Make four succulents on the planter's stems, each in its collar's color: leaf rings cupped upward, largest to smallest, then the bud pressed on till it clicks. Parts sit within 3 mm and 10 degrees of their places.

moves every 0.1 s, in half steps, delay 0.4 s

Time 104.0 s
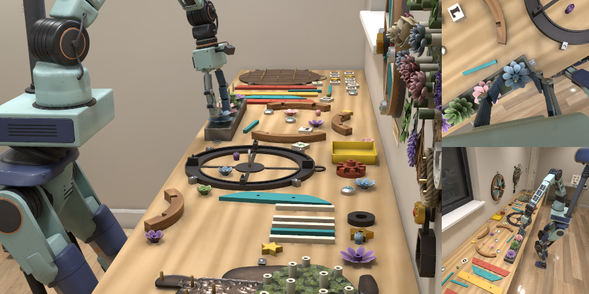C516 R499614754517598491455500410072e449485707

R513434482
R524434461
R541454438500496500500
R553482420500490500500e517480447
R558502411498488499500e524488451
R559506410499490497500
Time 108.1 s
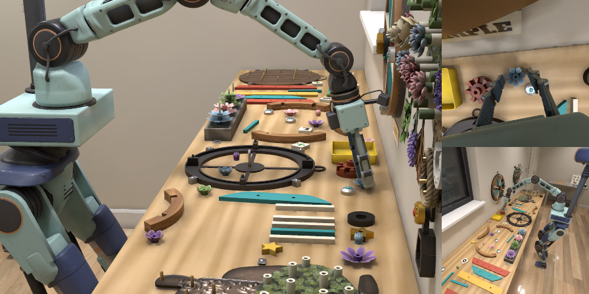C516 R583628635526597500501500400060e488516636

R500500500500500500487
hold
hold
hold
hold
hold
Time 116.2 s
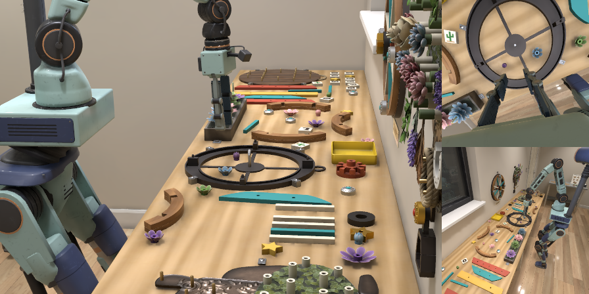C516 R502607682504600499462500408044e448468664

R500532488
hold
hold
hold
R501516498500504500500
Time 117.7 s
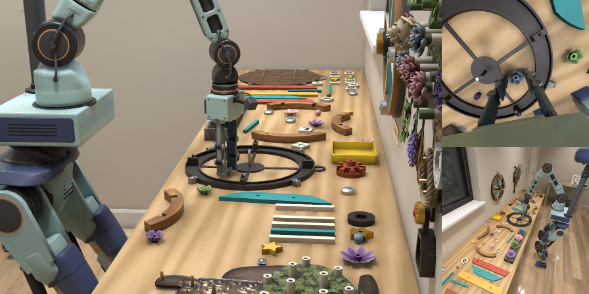C516 R503629665500600500453500412044e465479659

hold
hold
hold
hold
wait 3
R500476500
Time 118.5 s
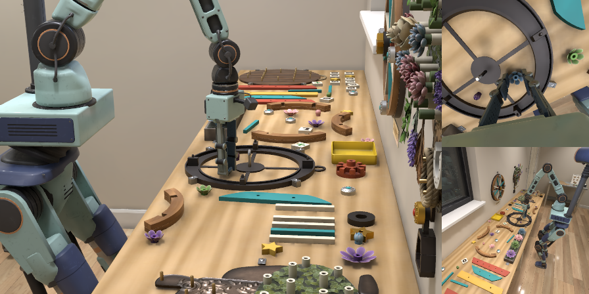C516 R503629665500600500453500412033e465479659

R500450500
R499424509
R500414526
R501424555500502500500
R502444579500504500500
R502462598499504502500
R502474605501504503500
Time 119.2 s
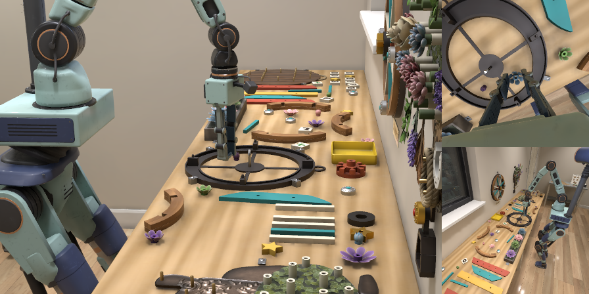C516 R503614667501600500453500412033e454471659

R504484606502506501500
R503488604500506500500
R501486604500506500500
R502486605501506498500
R503486604503506499500
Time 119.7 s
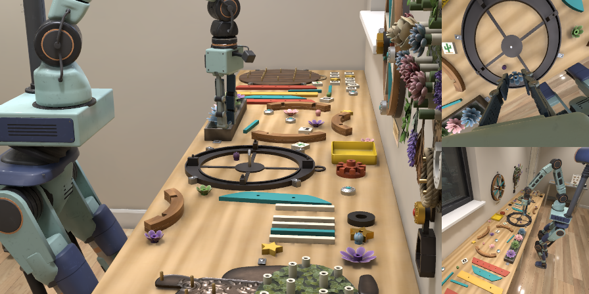C516 R504604692500600500450500414033e449469669

R503486604502504501500
R504486602500504500500
R503486604501506498500
R502486603503506499500
R503488594503504499500
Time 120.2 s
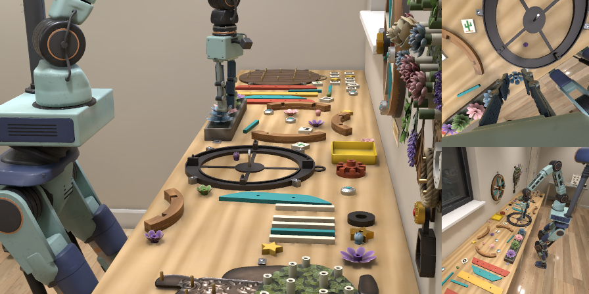C516 R504600721500600500445499416033e451473681

R504490576500504500500
R503494552
R500496526
R500500507503500499500
R500500500
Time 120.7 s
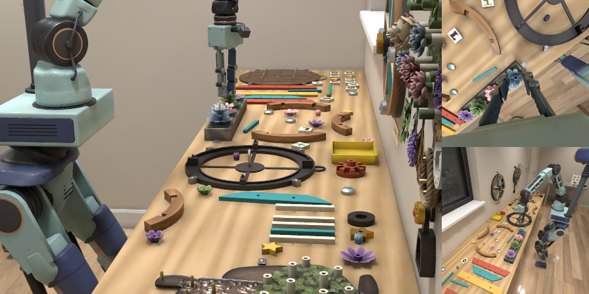C516 R505596747500600499441499419033e453479694

hold
R496502502
R481512512
R468524520
R473524516
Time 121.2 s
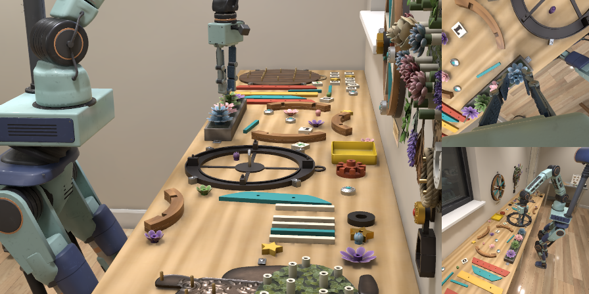C516 R505596750500600500441500419033e453480695

R491518506
R501514498
R501514498
R500514500
R500512500
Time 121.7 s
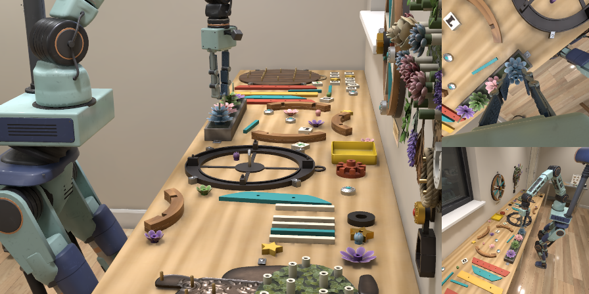C516 R500601753500600500441500419033e453481698

R500508500
hold
hold
hold
R499512502
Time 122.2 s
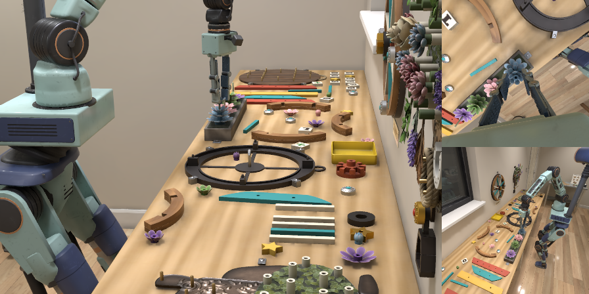C516 R500604753500600500441500419033e454482698

R499522502
R500520500
R500510500500500500511
hold
hold
hold
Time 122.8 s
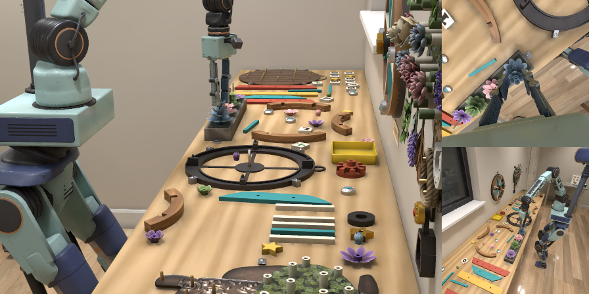C516 R500607753500600500441500419033e455484700

hold
hold
R500474500
R500450500
R500438500
R500444500e488480478
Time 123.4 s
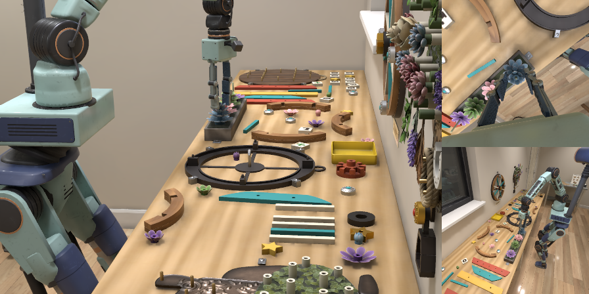C516 R500608753500600500441500419045e455484700

R500466500
hold
hold
hold
hold
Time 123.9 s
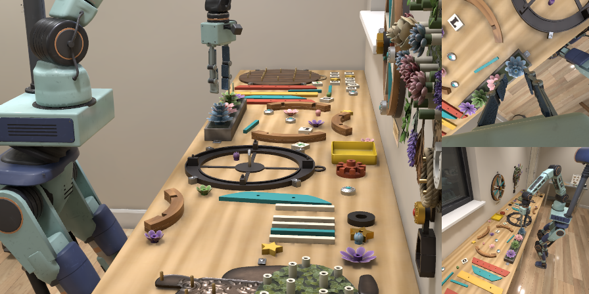C516 R500594753500600500441500419045e451479695

B500497500
B500492500
B500485500
B500480500
B500475500
B500471501
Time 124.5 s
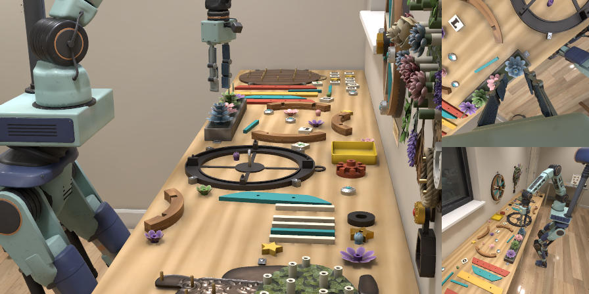C516 R500595752500600500441500419045e451479694

B500467501
B500465500
B500465500
B501465500
B501465501
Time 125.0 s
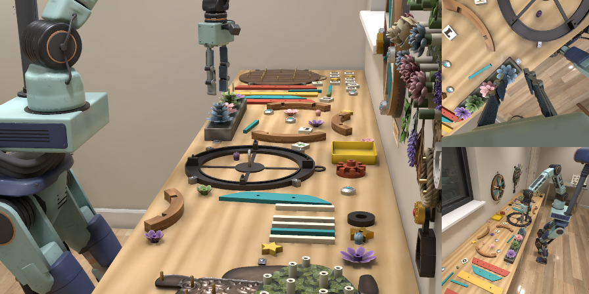C516 R497595738500600500441500419045e449479680

B500466501
B500469500
B500473500
B500478500
B500483500
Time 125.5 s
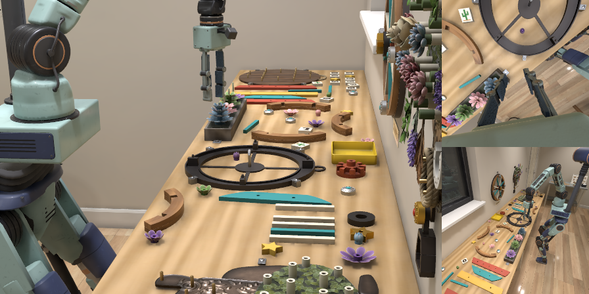C516 R495595719500600500441500419045e446479661

B500488500
B500494500
hold
hold
R512502477500492500484
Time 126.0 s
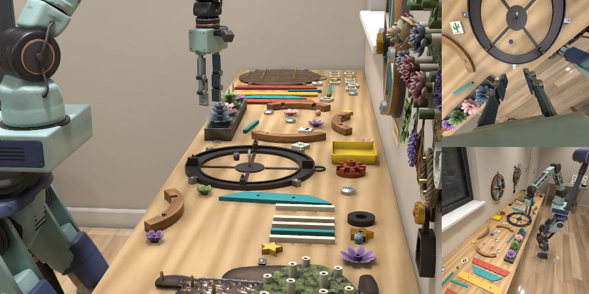C516 R493594708500600500441500419045e445479650

R523504448500482500500
R537508422500474500500
R544510407500470500500
R547510399498466499500
R549510396499464497500
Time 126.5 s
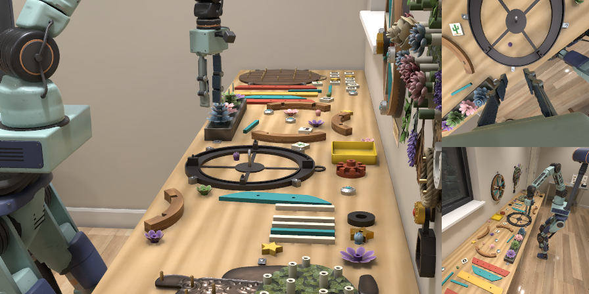C516 R495595703500600500446500416038e445478647

R548510398498464499500
R548510398500466500500
R549510396500466500500
R548510398498464499500
R548510400498464499500
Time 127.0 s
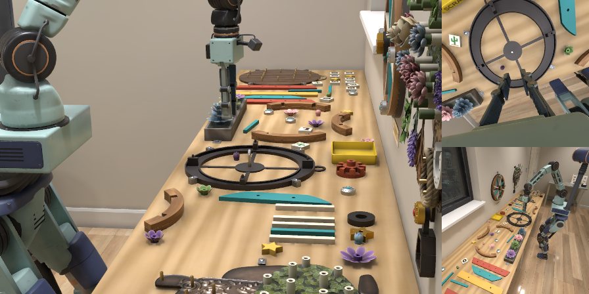C516 R508598677501600500475500403029e450476634

R548510400499466497500
R547510399499466497500
R547510399498466499500
R548510398500466500500
R549510396501464498500
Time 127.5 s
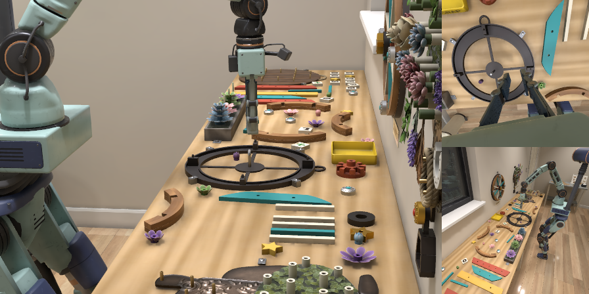C516 R521600649502600501507501400029e456478619

R549510396499464497500
R548510400499464497500
R549510399501464498500
R549510396501466498500
R547510399499466497500
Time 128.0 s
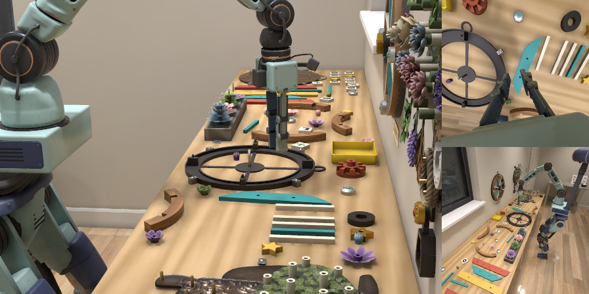C516 R534603621503600502539501408029e462483604

R547510399499466497500e519548439
R549510399499466497500
R549512396501466498500
R548512400501464498500
R548516400499466497500
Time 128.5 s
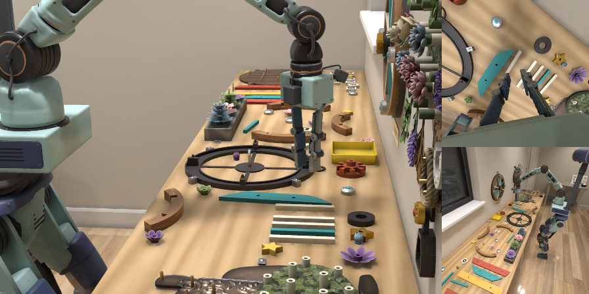C516 R549606591503600503569501428029e468494588

R547528402499470497500
R543542413498476499500
R532552442498486499500
R518554471
R508532491
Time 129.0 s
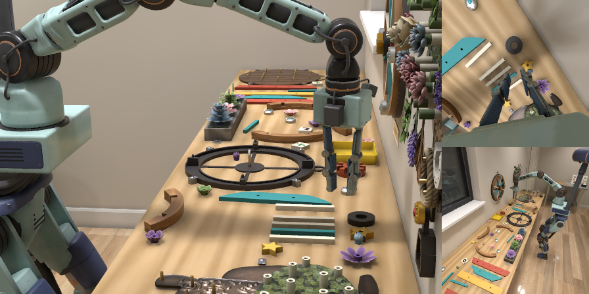C516 R561610566502600505587501450029e476516576

hold
R503498499
hold
hold
R498516503
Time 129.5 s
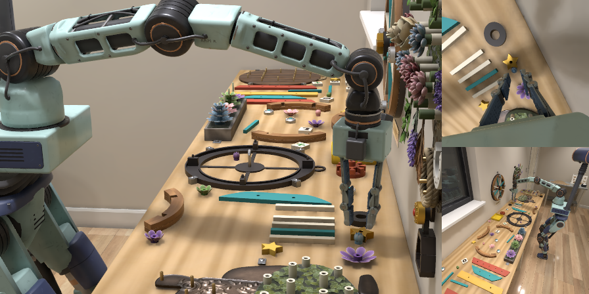C516 R565620558502600505590501456029e480531575

R496532507
R497538505
R500534504
R501524503
R500512500
R500512500500500500481
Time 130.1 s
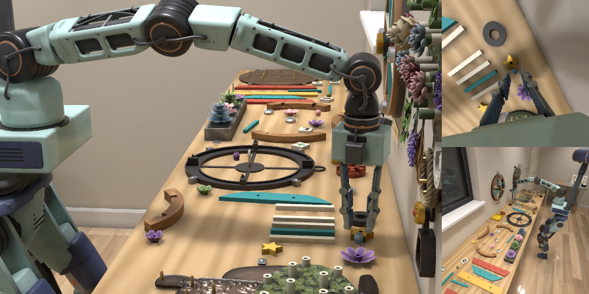C516 R565625559502600505589500455029e480532575

hold
R502512501
hold
hold
hold
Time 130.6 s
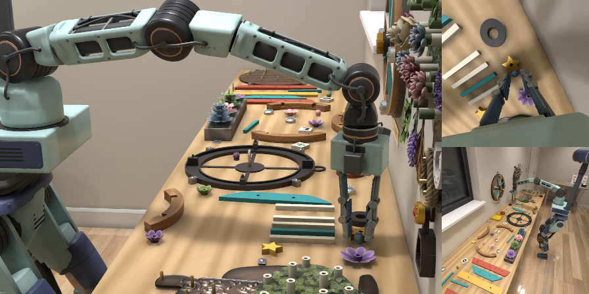C516 R564627559502600505589500455025e481533574

R503512499500500500493
R503512499500500500504
hold
hold
hold
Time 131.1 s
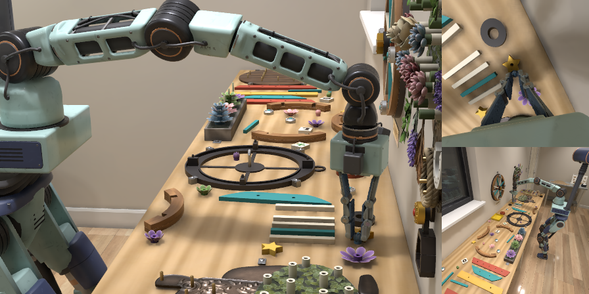C516 R564627559502600505590500455016e481534575

hold
R502504501
R500500500
R495498492
R492498486
R492500486
R495502492500500500512
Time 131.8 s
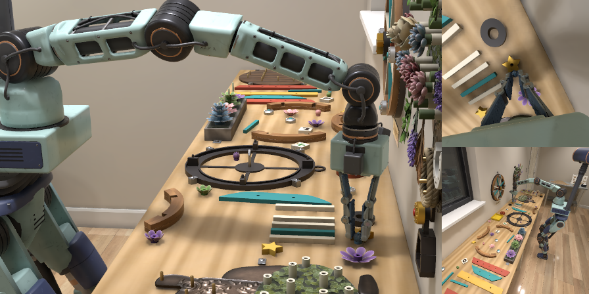C516 R564627559502600505590500455016e480533574

hold
hold
hold
hold
hold
